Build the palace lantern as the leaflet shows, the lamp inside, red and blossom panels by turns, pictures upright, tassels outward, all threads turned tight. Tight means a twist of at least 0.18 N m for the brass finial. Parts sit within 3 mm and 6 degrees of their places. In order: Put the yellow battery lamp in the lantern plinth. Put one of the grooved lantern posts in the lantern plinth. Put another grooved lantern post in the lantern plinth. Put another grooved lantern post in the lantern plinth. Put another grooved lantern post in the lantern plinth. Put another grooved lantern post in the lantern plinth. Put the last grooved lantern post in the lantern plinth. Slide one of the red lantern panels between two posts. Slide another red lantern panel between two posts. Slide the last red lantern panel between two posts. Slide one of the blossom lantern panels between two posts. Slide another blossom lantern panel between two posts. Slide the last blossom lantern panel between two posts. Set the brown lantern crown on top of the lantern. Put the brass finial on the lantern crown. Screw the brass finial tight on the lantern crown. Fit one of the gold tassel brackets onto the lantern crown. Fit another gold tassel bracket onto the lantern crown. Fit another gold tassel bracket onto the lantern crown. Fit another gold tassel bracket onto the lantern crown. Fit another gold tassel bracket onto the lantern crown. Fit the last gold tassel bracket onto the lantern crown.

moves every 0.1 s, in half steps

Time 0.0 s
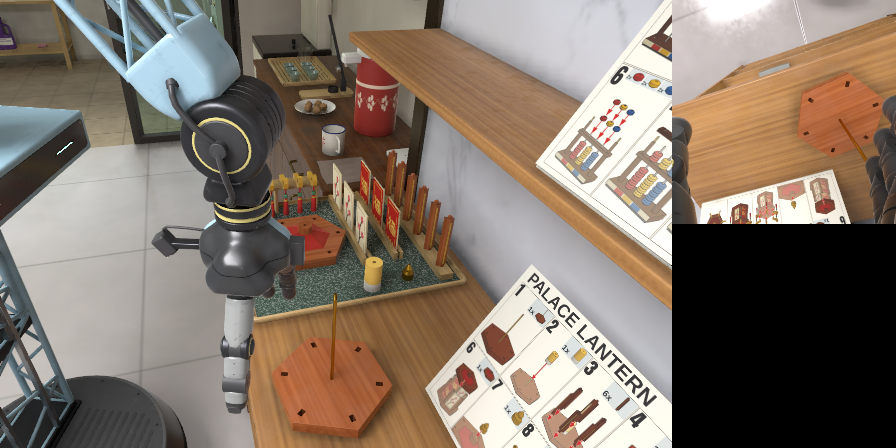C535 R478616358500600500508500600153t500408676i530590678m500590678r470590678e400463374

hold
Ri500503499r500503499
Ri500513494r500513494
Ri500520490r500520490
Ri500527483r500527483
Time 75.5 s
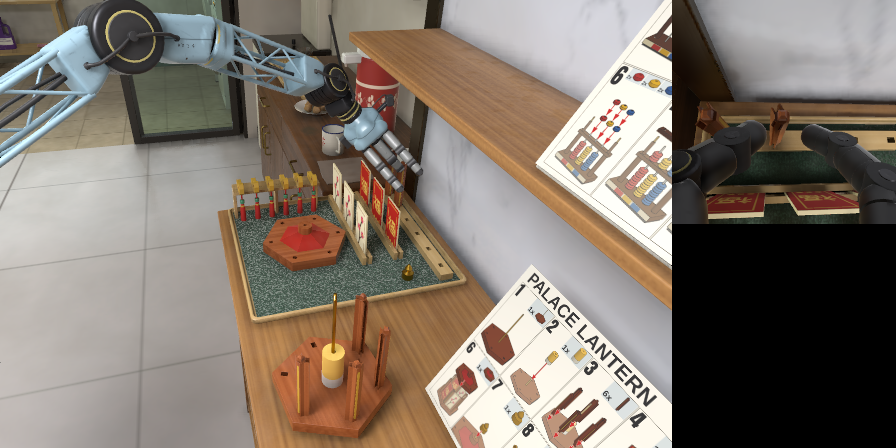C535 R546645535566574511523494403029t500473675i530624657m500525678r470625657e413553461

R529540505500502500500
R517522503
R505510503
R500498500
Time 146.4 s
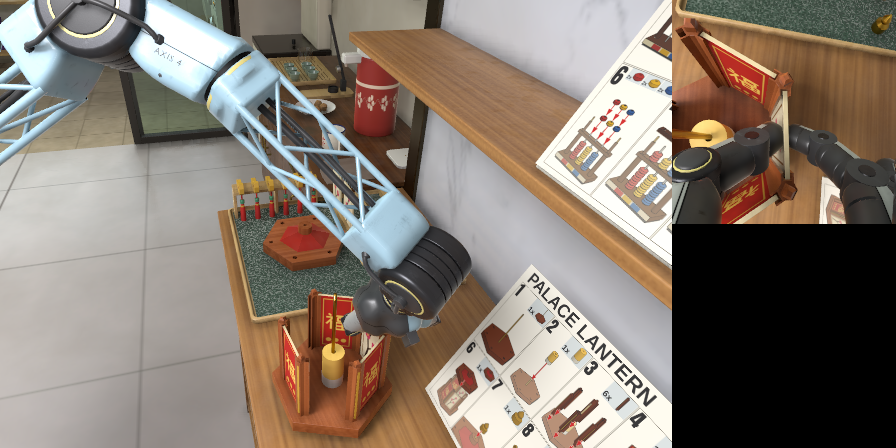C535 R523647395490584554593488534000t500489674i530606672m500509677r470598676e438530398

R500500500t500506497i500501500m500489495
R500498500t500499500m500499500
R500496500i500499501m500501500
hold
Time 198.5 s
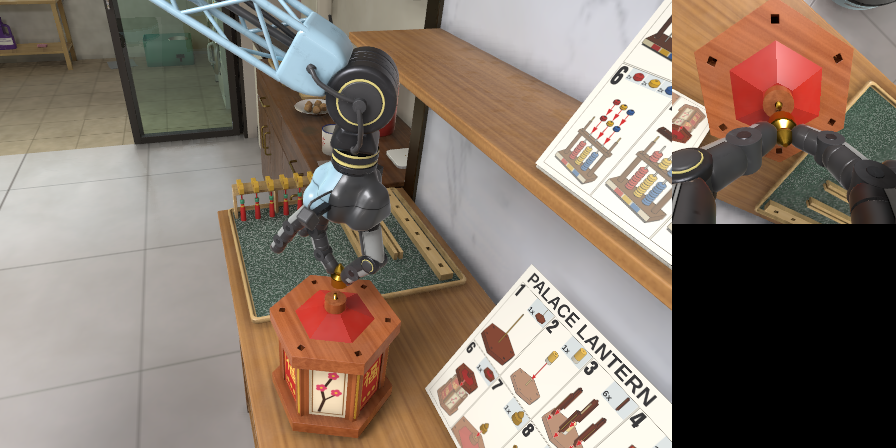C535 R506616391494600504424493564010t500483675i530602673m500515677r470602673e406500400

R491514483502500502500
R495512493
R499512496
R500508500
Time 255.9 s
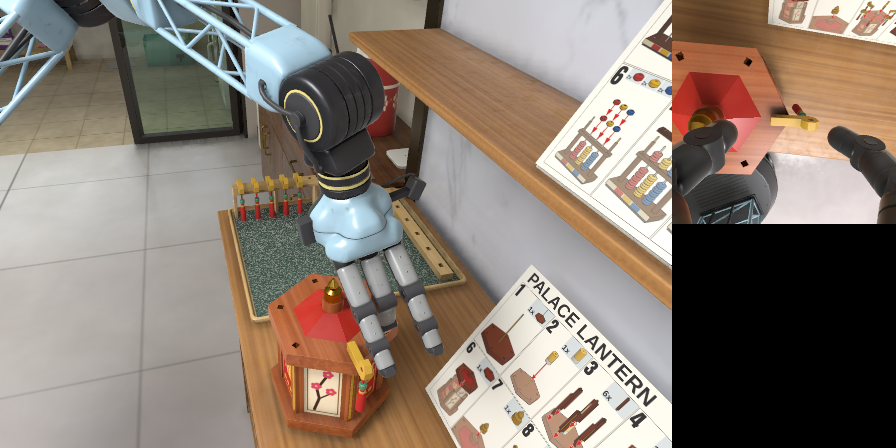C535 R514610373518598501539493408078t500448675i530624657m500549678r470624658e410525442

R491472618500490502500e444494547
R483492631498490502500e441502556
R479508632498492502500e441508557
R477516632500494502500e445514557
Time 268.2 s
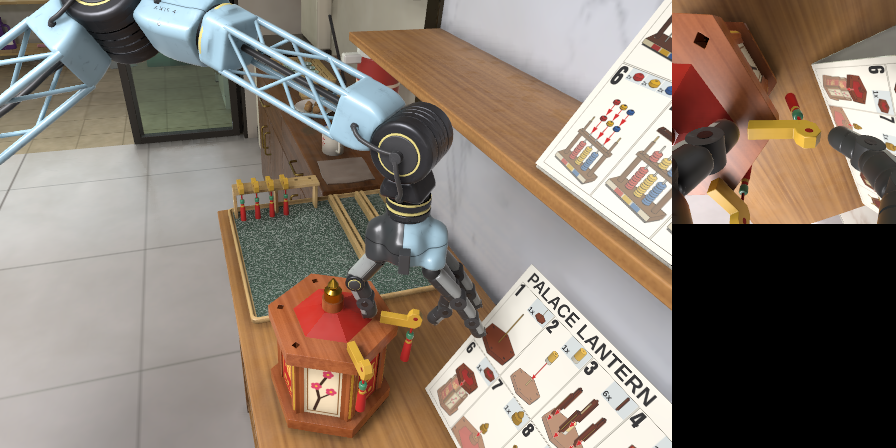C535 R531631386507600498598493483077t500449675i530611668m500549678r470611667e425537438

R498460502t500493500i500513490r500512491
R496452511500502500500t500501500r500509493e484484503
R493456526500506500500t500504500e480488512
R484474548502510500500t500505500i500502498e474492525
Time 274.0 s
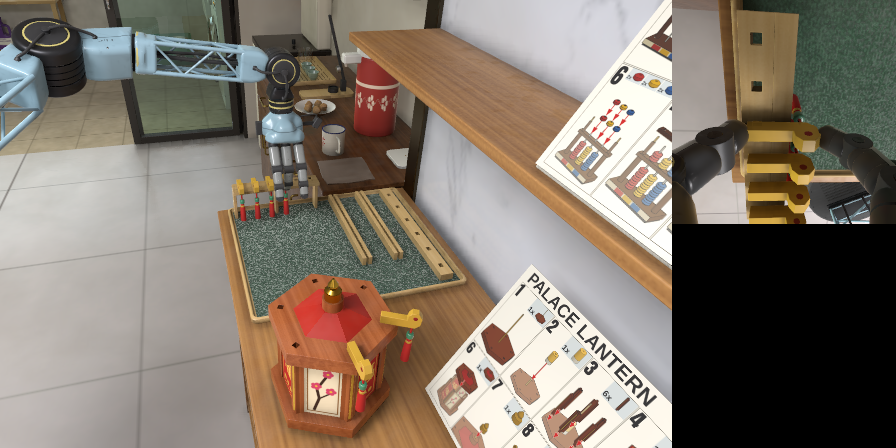C535 R473654531501600494528494404057t500458676i530600674m500538677r470600674e365571492

R504436491i500496502
R506424479500502500500i500497501r500497501e500464490
R508422456500508500500e496460489
R510428431500514502500e496456487
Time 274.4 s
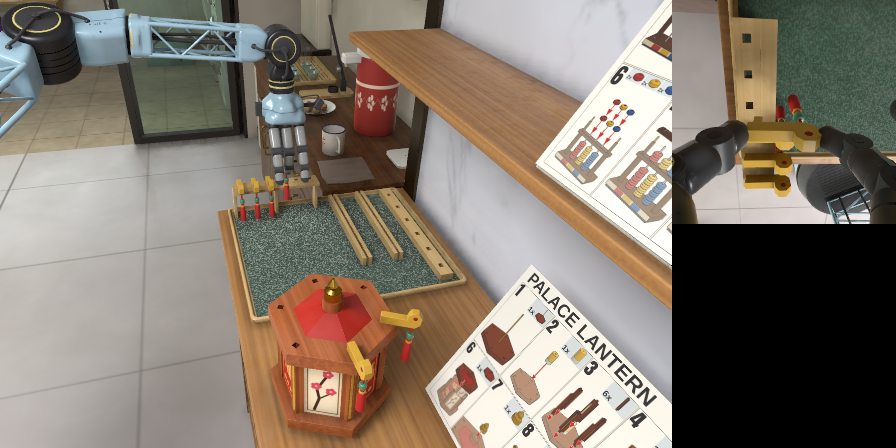C535 R475639526502600494526494404057t500458675i530595676m500538677r470595676e365564490

R513434402498520502500e495454485
R513440382498524502500e497452482
R511446374498528502500e499456482
R511448370499528504500e505460481
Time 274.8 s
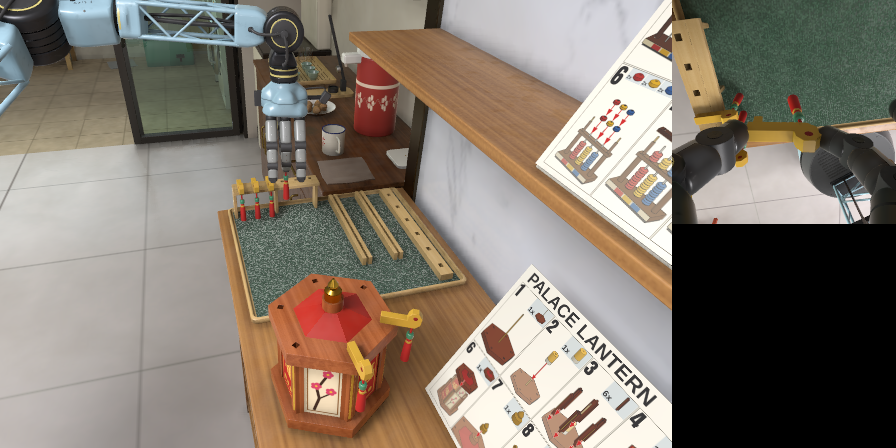C535 R477626503499600494510494401057t500458675i530595676m500538677r470595676e363553486

R509452370499528504500
R509454370496528503500
R508456368496528503500e516466479
R508458366499526504500e522470478
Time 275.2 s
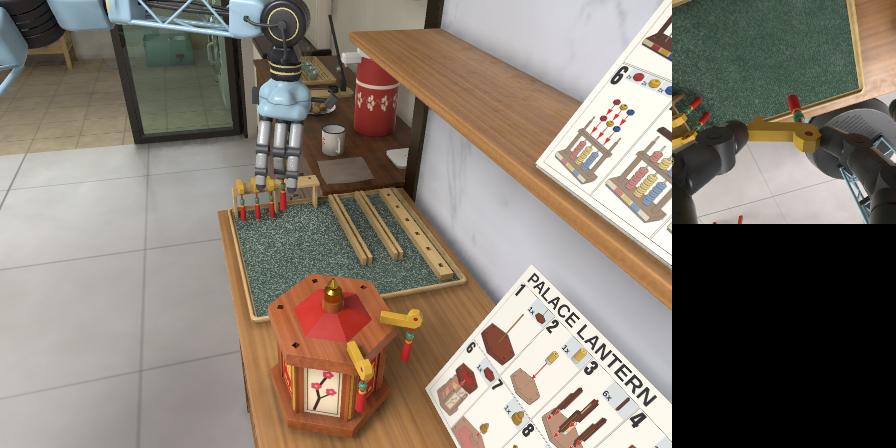C535 R479617476496600495490495401057t500458675i530595676m500538677r470595676e365545482

R506464365499526504500e528474477
R506468365499526504500e532474476
R506472365498524502500e536476475
R507476362498522502500e542476472
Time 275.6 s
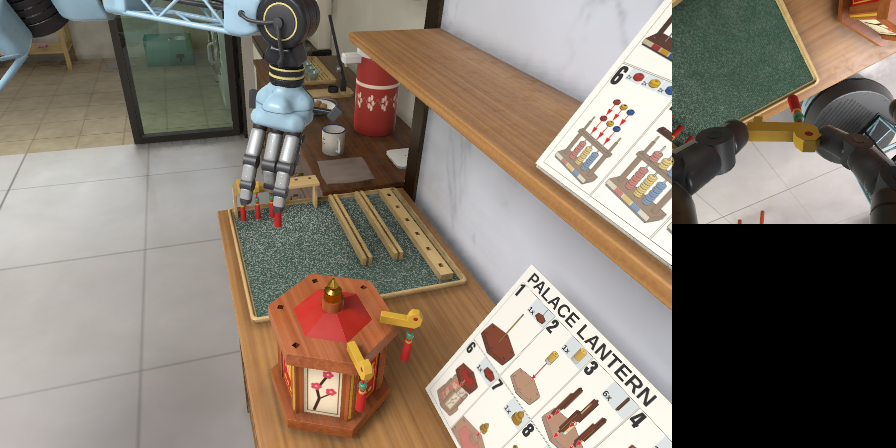C535 R480610448493600497472495404057t500458675i530595676m500538677r470595676e372539476

R505482361498520502500e547480469
R505486361499520504500e553482466
R503492361499520504500e556484463
R503494361498518502500e558486463
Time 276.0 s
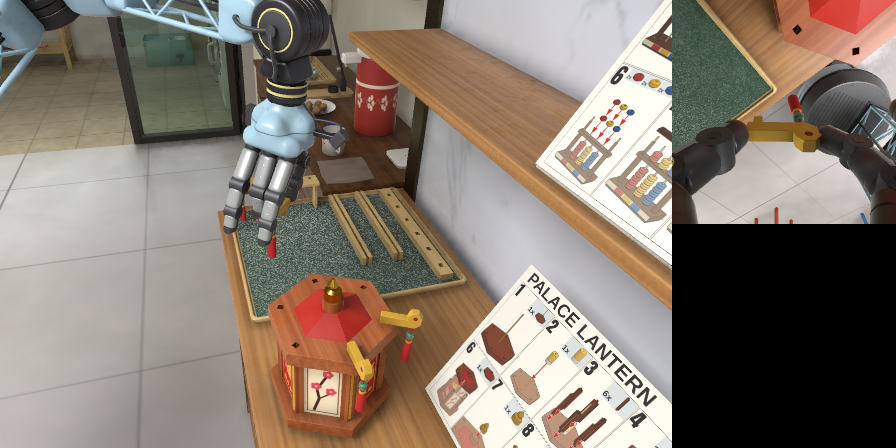C535 R481607419491600498458494409057t500458675i530595676m500538677r470595676e382534469

R503500361498516500500e562490460
R505504363498516500500e565492458
R505510363498518498500e569498455
R508516364495518497500e567502455
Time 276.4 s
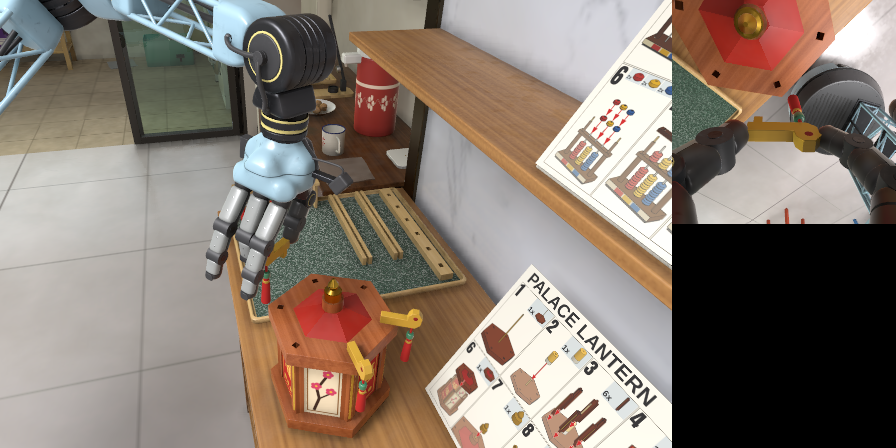C535 R482607394490600499449494414057t500458675i530595676m500538677r470595676e396532460

R508528379493518495500e561512465
R512540400493516493500e555522476
R517556438492512491500e541532492
R517568472495508493500e529536505
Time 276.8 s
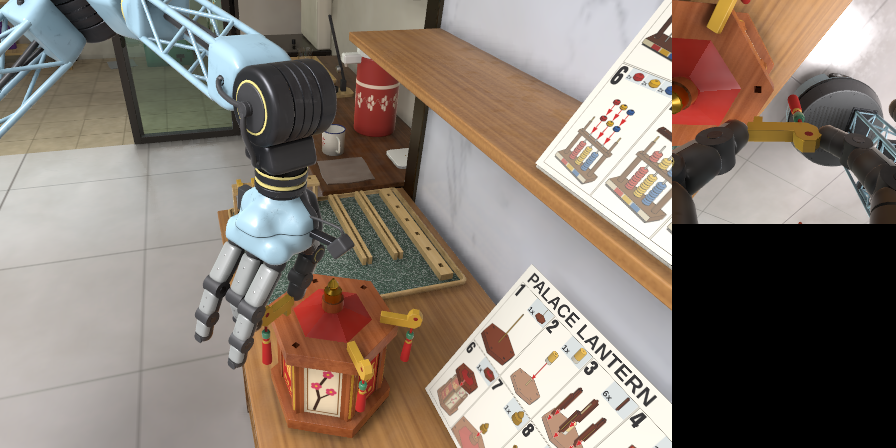C535 R485616369494600497438494422057t500458675i530595676m500538677r470595676e408535454

R516566497e519536513
R512552508
R505530507
R501510504
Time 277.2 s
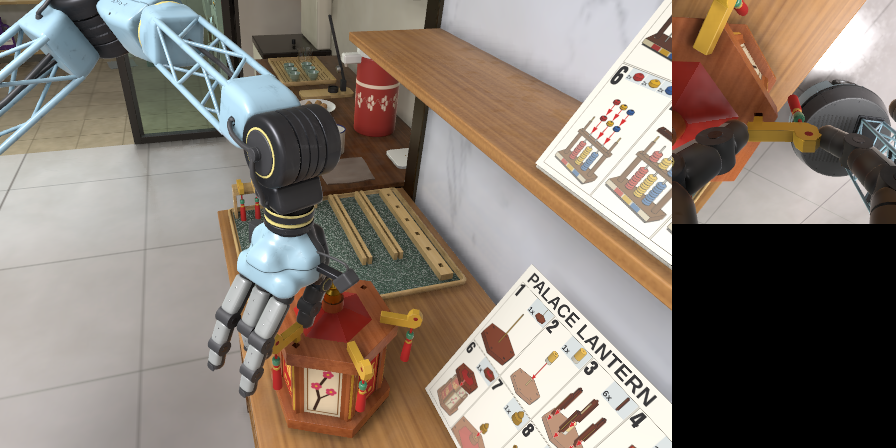C535 R487626369495600496436494423057t500458675i530595676m500538677r470595676e411541455

hold
hold
R498504502
R496510503500498498500
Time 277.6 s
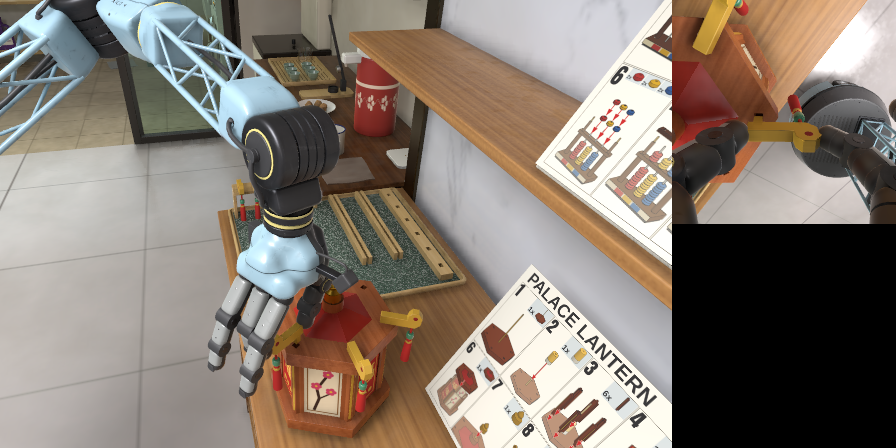C535 R487627369496600496436494423057t500458675i530595676m500538677r470595676e411541456

R498510502
R500508500
R500506500
R500506500
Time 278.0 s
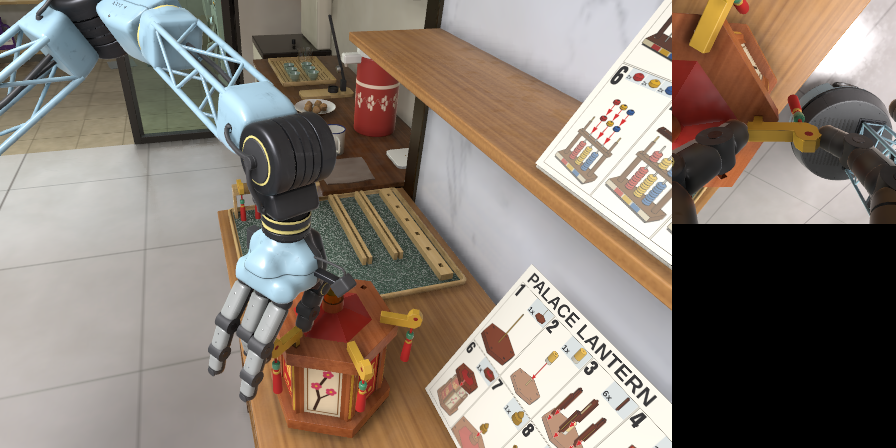C535 R487629369497600495437494423057t500458675i530595676m500538677r470595676e411541456

R500506500
R500506500
hold
hold
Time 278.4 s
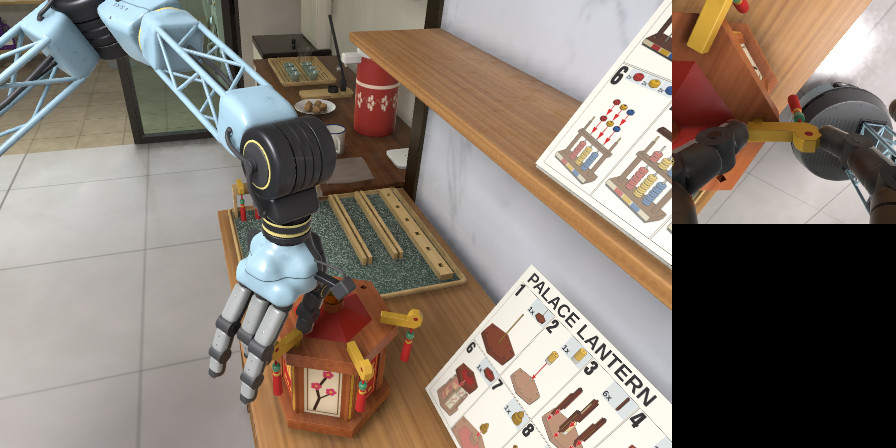C535 R487630370497600495437494423057t500458675i530595676m500538677r470595676e411542456

hold
R500510500
R500518500
R500518500
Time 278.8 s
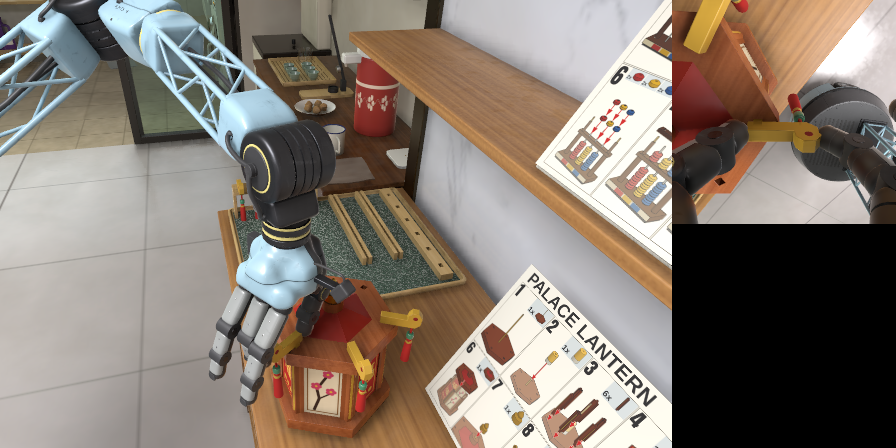C535 R487632370497600495437494423057t500458675i530595676m500538677r470595676e411542456

R500512500
hold
hold
R500504500498500502500t500523494m500466490
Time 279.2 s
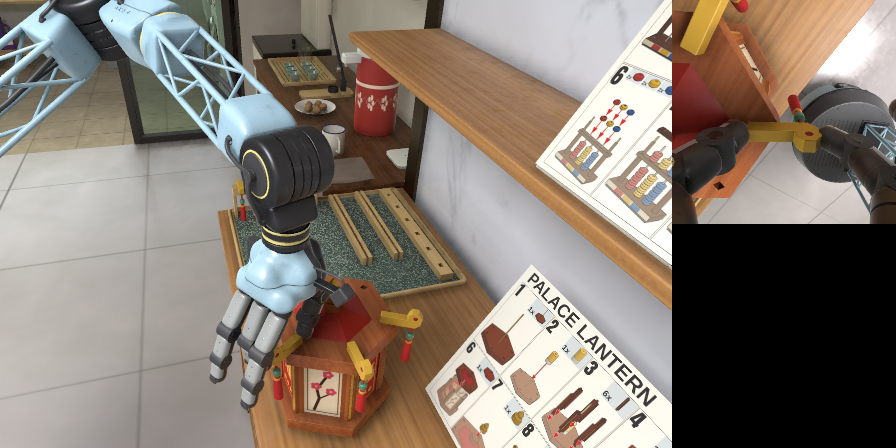C535 R487633370497600496437495423057t500458675i530595676m500538677r470595676e411542456

R500500500t500508499m500488498
Rt500499500m500499500
Rm500499500
Rt500499500m500499500
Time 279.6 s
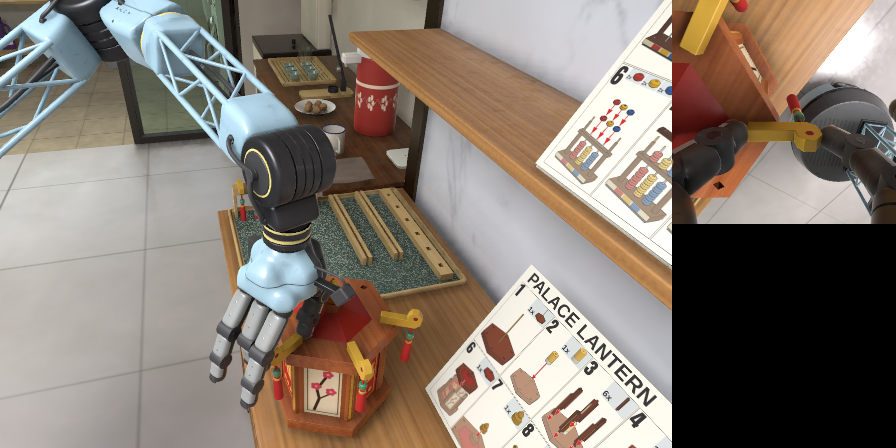C535 R487633370496600495437494423060t500457675i530595676m500541678r470595676e412542456

Rt500499500m500500499
R500500500t500496500m500501499
Rt500492500i500510495m500506499r500510495
R500498500t500489501i500517491m500508500r500519489
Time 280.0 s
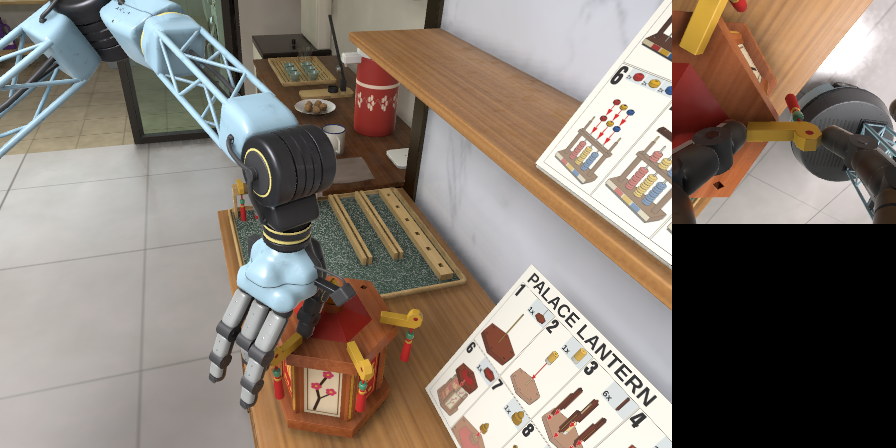C535 R487632369496600495437494423065t500456675i530597675m500543677r470597675e411542456

R500494500t500489501i500517490r500520488
R500478502t500489501i500516489m500503501r500518488e496496501
R499460504500498500500t500491500i500513490r500511492e490488500
R495450515500492502500t500499500i500510493m500499500r500507494e478478502
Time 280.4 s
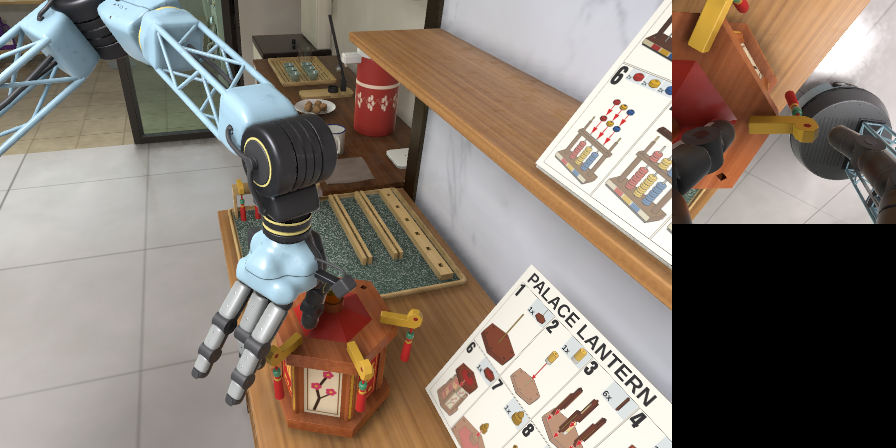C535 R487628370496600495437494422082t500444676i530618662m500549678r470620661e410541456

R491454530502484502500t500504500i500506495m500499500r500504496e469474506
R491470552503478504500t500505500
R489486571501474504500t500504500i500501499
R487498598501472504500r500501499
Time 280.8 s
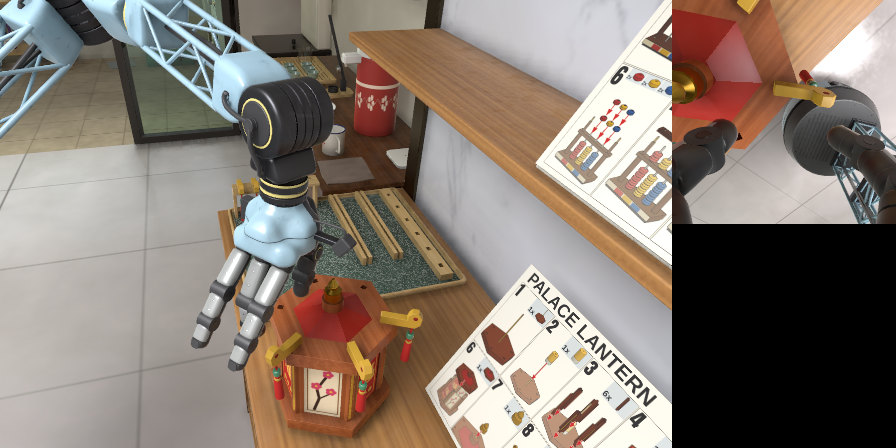C535 R485621380495600495449494414078t500448676i530624657m500549678r470624657e402536459

R485504619503470504500e433496543
R485506629503470504500e433502545
R485510631501470504500e435506542
R485512631501472504500e436506538
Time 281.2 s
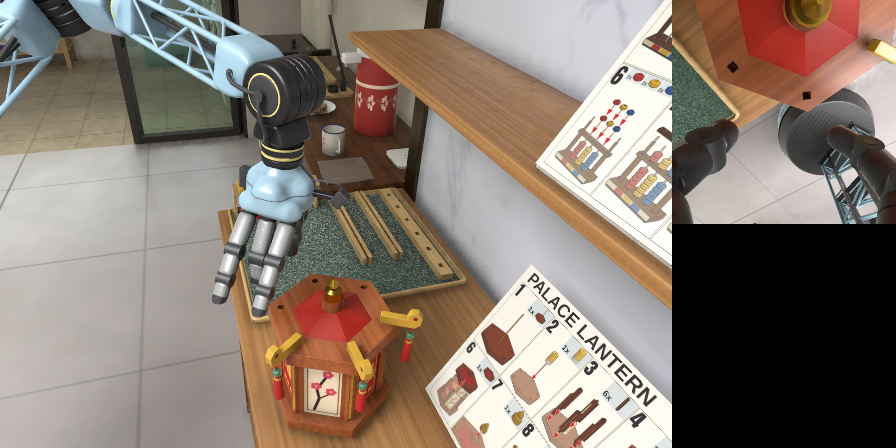C535 R482622406494600495469493405077t500449676i530624657m500549678r470624657e388536468

R486512633503474504500e439508534
R488512632502474502500e443508531
R485512631502474502500e446510528
R483514631502476502500e448512526
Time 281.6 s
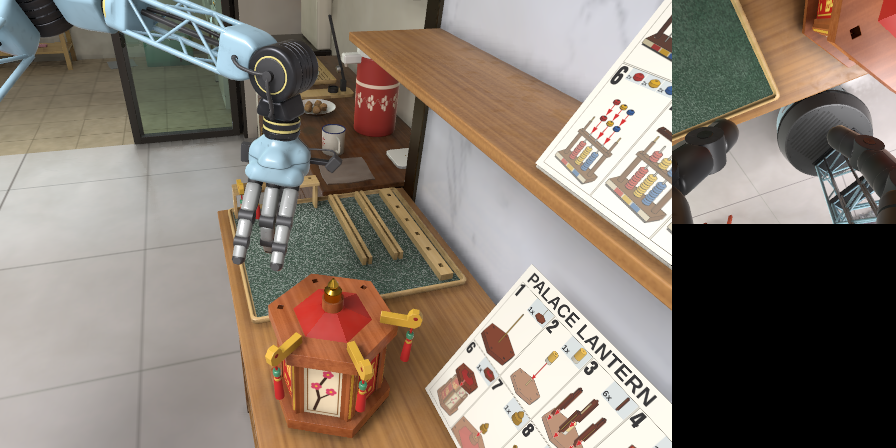C535 R478625433493600494488493401077t500449676i530624657m500548678r470624657e375539475

R483514631502478502500e452514525
R483514631502478500500e456516524
R483514631502478500500e457518522
R483516631502480498500e461522521
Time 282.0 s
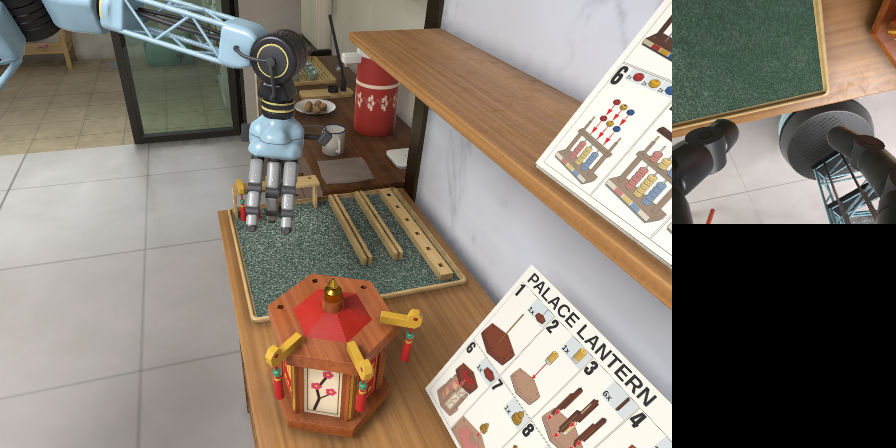C535 R475628461494600493504493400077t500449676i530624657m500548678r470624657e365543481

R481516632502482498500e463522521
R481518630502482498500e467522518
R479520630502484498500e473526517
R481522630502486498500e477530518
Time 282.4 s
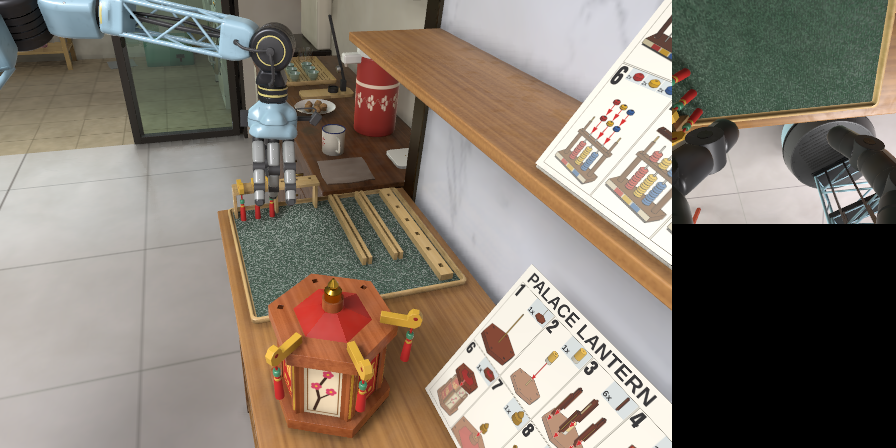C535 R471632488496600492517492402077t500449676i530624657m500548678r470624657e358548485

R479522630503486495500e481532520
R478526626503488495500e485534519
R480530622503490495500e491536516
R483534607504492497500e495538515
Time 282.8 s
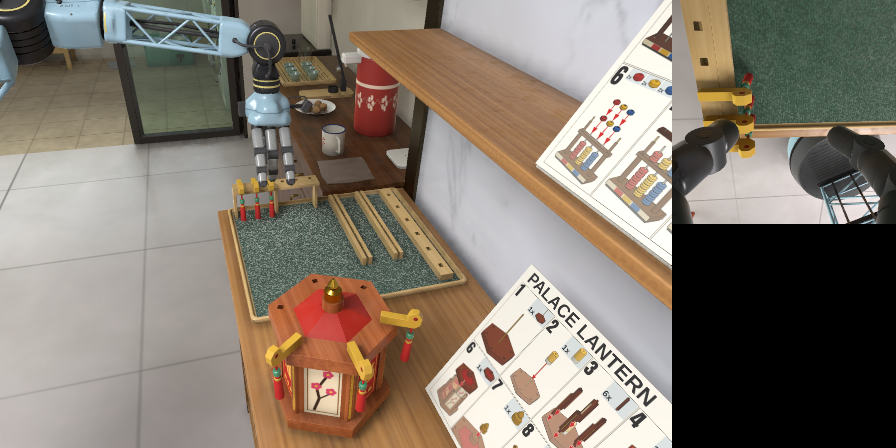C535 R466637515500600492526492404077t500449676i530624657m500548678r470624657e355556489

R487538584504494497500
R493542550
R496542525
R499528506
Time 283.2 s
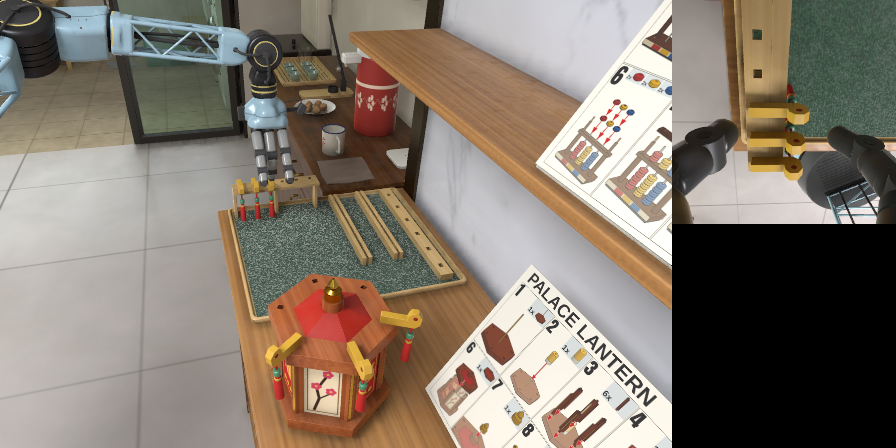C535 R464646528501600492528492404077t500449676i530624657m500548678r470624657e356563491

R502510500
R502500498502500498500
hold
hold
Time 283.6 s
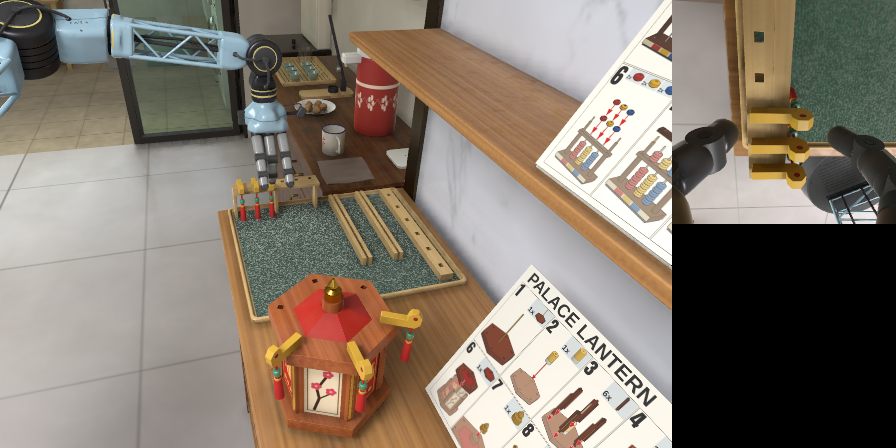C535 R464647528502600493528493404077t500449676i530624657m500548678r470624657e355563492

R502512498
R504528497
R504538499502500502500e505520505
R502534500
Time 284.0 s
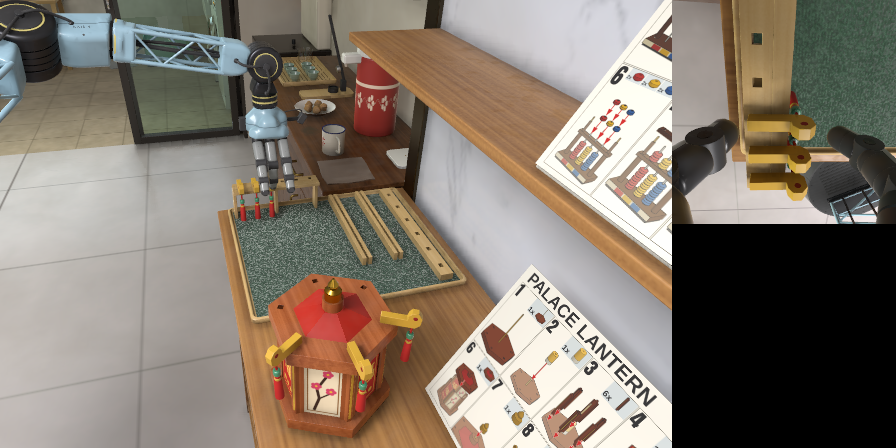C535 R464652528502600494528494404077t500449676i530624657m500548678r470624657e356565492

R502522498
hold
hold
hold
Rt500503500m500496500
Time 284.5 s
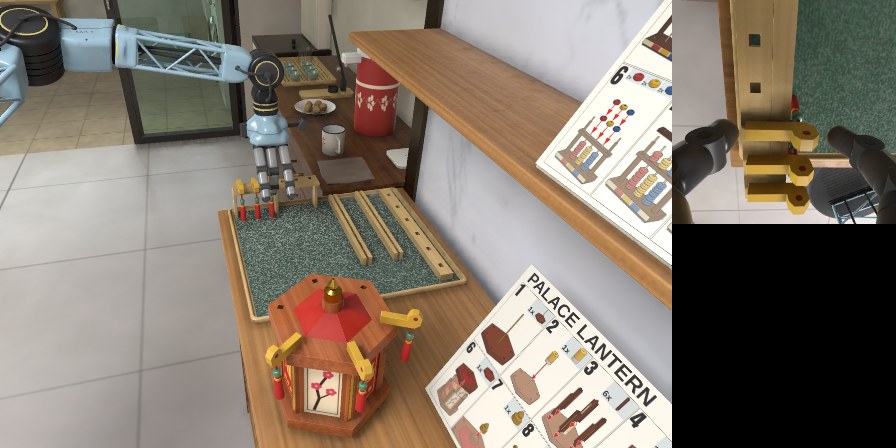C535 R465655528501600494528494404077t500449676i530624657m500548678r470624657e356567493

Rt500507500m500493500
Rt500510500m500490500
Rt500512500m500489500
Rt500502500m500497500r500500501
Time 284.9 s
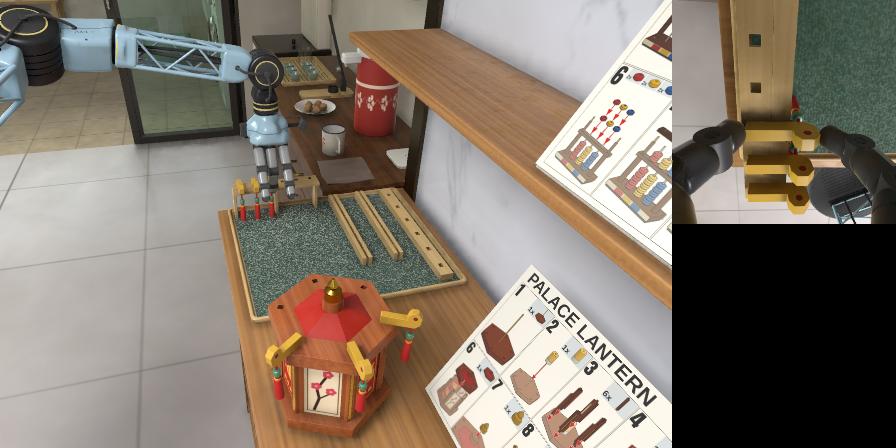C535 R465655528501600494528494404061t500456676i530624657m500540678r470624657e356567493

Rt500510498i500496504m500484496r500497503
Rt500521495i500493506m500468490r500493506
Rt500529492i500493506m500459485r500493506
Ri500492506r500492506
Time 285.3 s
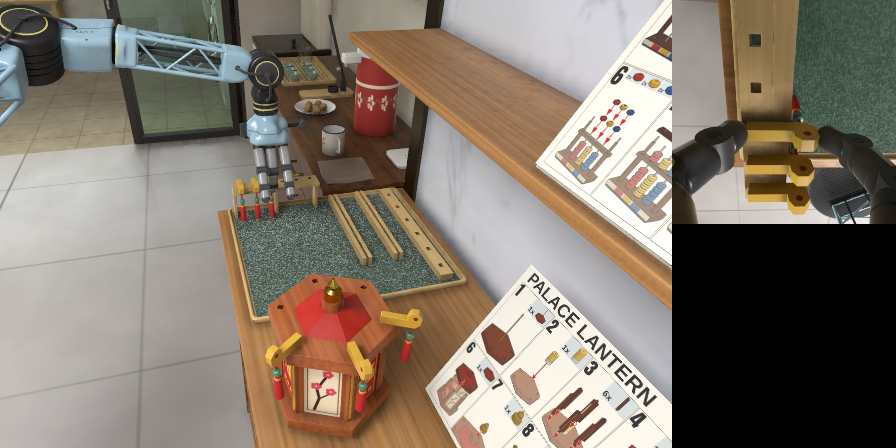C535 R465655528501600494528494404058t500457676i530619662m500537677r470619661e356567493

Rt500532491i500492506m500457484r500492506
Ri500492506r500492506
Rt500531491i500492505r500492505
Ri500492505r500492505
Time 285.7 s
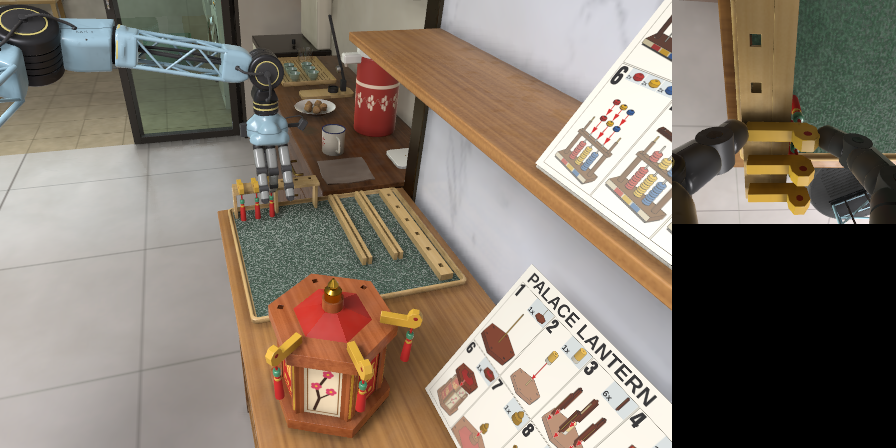C535 R465655528501600494528494404057t500457676i530609669m500537677r470610669e356567493

Ri500493504r500492505
R500490500i500493504r500492505
R500472500
R501450496
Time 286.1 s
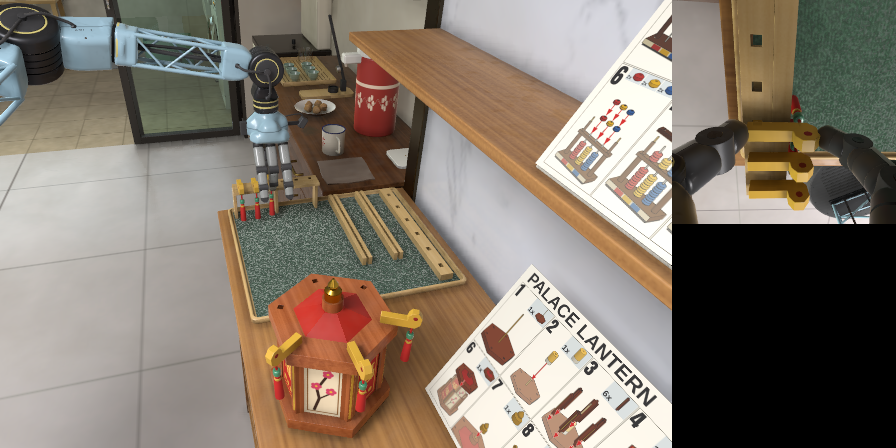C535 R465652528501600494528494404057t500458676i530601674m500538677r470600674e356565492

R504434489500498500500i500497501r500498501e496470491
R509430474500492500500
R518436454498482502500
R530446431498468502500i500497501r500499500
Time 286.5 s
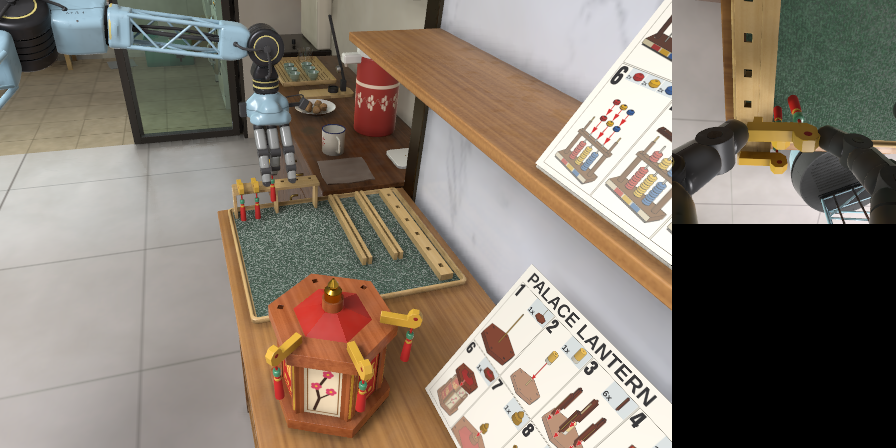C535 R466639523502600494534494406057t500458676i530598675m500538677r470599675e356557489

R543454411498454502500e522450474
R548460398498446502500e527450471
R552464393498444502500r500497501e531450468
R553466391500442500500e534448465
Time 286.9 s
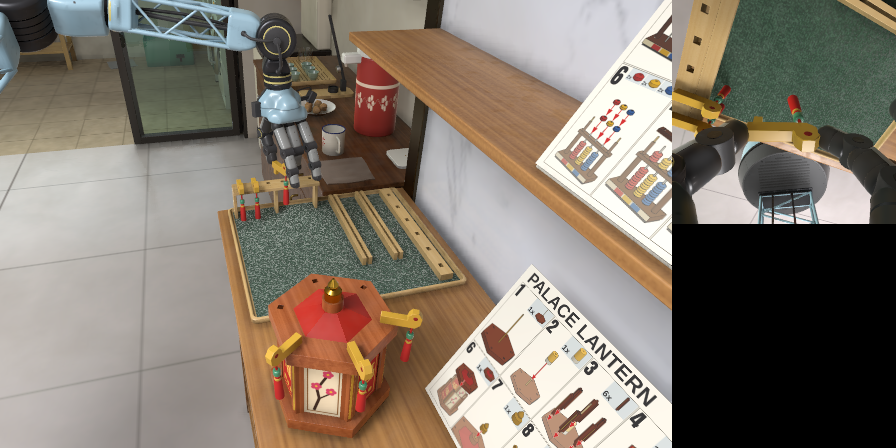C535 R476630503502600495566494425057t500458676i530595676m500538677r470597675e362546483

R553468391500442500500
R555470392498442500500
R555472392498442498500e545450455
R555474392500440498500e546454453
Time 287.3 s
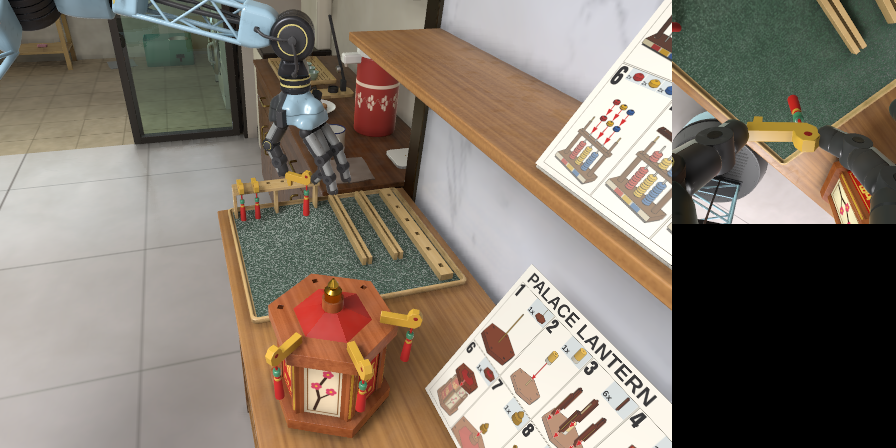C535 R488624480504600496591494459057t500458676i530595676m500538677r470595676e371535474

R555474392500440500500e551454448
R557478392500440500500e557456443
R559480392500440498500e558458439
R558480394500440500500e559462434
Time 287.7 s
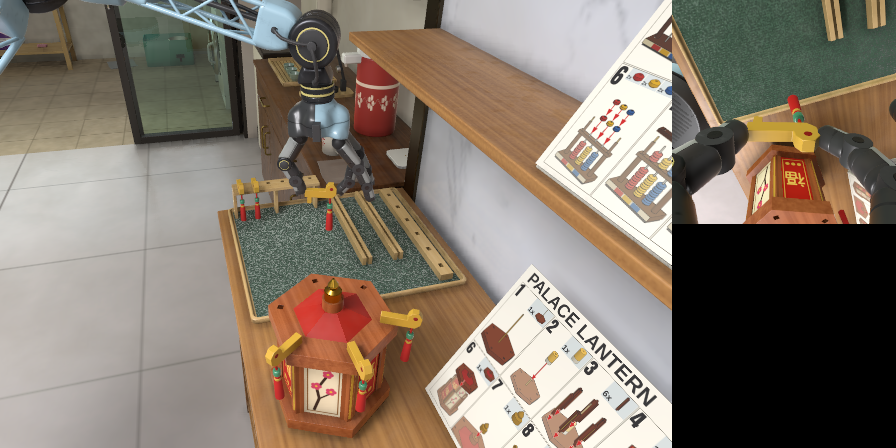C535 R500619457506600499600494502057t500458676i530595676m500538677r470595676e383525462

R558480394500440500500e563468432
R560482393502440500500e564472429
R559484392502438500500e564478427
R556484394502440500500e564484429
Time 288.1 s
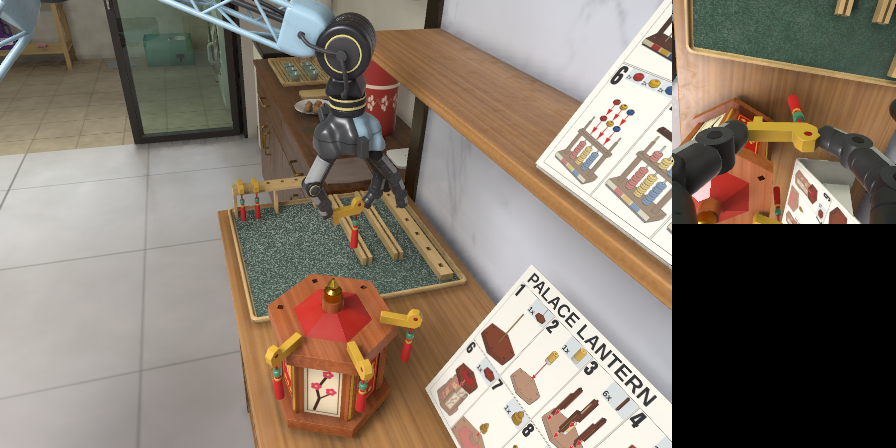C535 R512616435505600502589494545057t500458676i530595676m500538677r470595676e397519447

R553488403502446500500
R544492419500454498500
R533500435500466498500
R518518452500476500500
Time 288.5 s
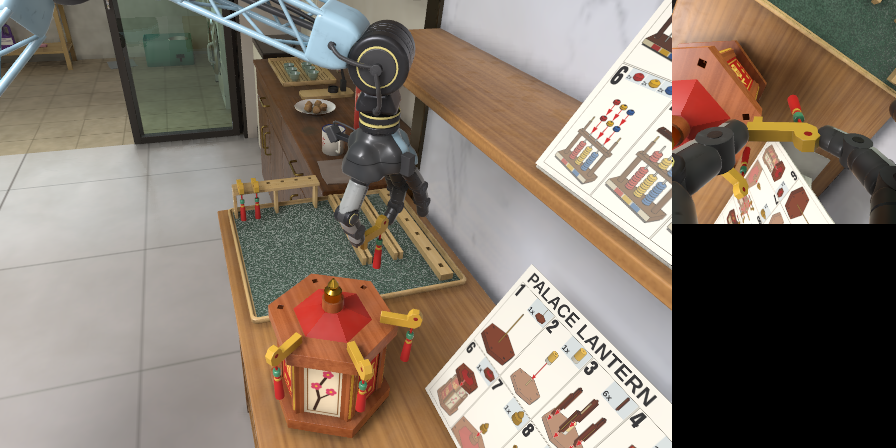C535 R522614418504600504569494572057t500458676i530595676m500538677r470595676e408518435

R503544463500486500500
R493558473500492500500e514512499
R490554481e509512506
R492538489e505508505
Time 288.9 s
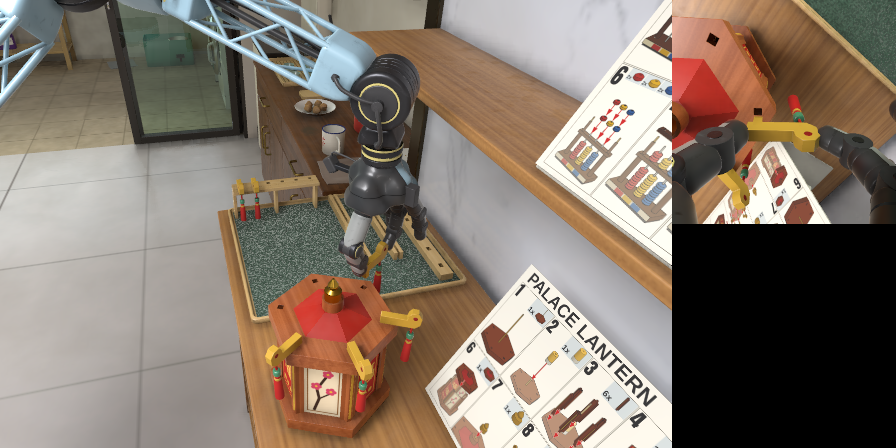C535 R522624411504600505563494577057t500458676i530595676m500538677r470595676e412520433

hold
hold
hold
hold
